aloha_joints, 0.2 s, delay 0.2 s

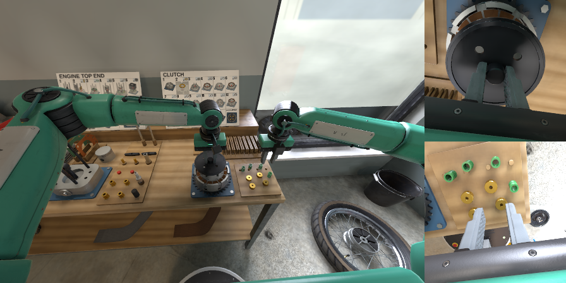R joints 93 56 -90 118 -88 91 63, 507 -257 115, 1 0 -100, -2 -100 0, 28. L joints 101 15 -100 100 99 -81 82, 524 -26 117, 1 0 -100, 1 100 0, 23. Torso joints 554. Base. Camera 140 -8 546, 76 -5 -65, -7 -100 0
[1.771, 0.269, -1.747, 1.749, 1.730, -1.417, 1.439, 0.21, 1.622, 0.984, -1.579, 2.059, -1.538, 1.581, 1.093, 0.26, 0.554, 0.000, 0.000, 0.000]

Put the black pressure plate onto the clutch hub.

[1.766, 0.256, -1.746, 1.745, 1.727, -1.413, 1.446, 0.11, 1.559, 1.061, -1.645, 2.055, -1.624, 1.496, 1.015, 0.26, 0.555, 0.000, 0.000, 0.000]
